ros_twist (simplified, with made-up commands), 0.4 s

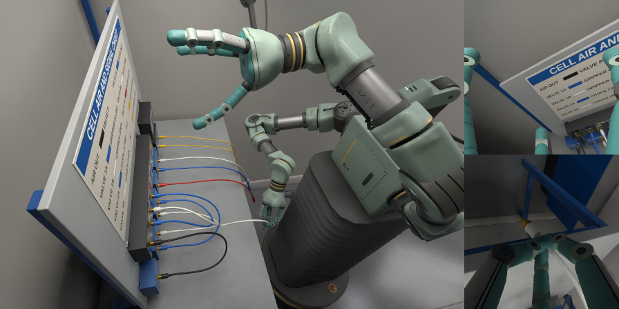R 380 15 871, 22 46 -86, 30 81 51, 0, tips 0 -1 145, 6 5 148, -7 4 148. L 655 41 1535, 98 0 -17, 0 -100 0, 142, tips 0 82 147, 71 -41 147, -71 -41 147. Base. Camera 675 392 1732, -20 -64 -74, -97 21 8

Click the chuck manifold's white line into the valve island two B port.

right_twist: {linear: {x: 0.039, y: -0.013, z: 0.106}, angular: {x: -0.33, y: -0.16, z: 0.64}}
right_gripper: {position: 0.064}
right_thumb: {thumb_x: 0.000, thumb_y: 0.000, thumb_z: 0.000}
right_index: {index_x: 0.000, index_y: 0.000, index_z: 0.000}
right_middle: {middle_x: 0.000, middle_y: 0.000, middle_z: 0.000}
left_twist: {linear: {x: 0.000, y: 0.000, z: 0.000}, angular: {x: 0.00, y: 0.00, z: 0.00}}
left_gripper: {position: 0.142}
left_thumb: {thumb_x: 0.000, thumb_y: 0.000, thumb_z: 0.000}
left_index: {index_x: 0.000, index_y: 0.000, index_z: 0.000}
left_middle: {middle_x: 0.000, middle_y: 0.000, middle_z: 0.000}
cmd_vel: {linear: {x: 0.000, y: 0.000}, angular: {z: 0.000}}
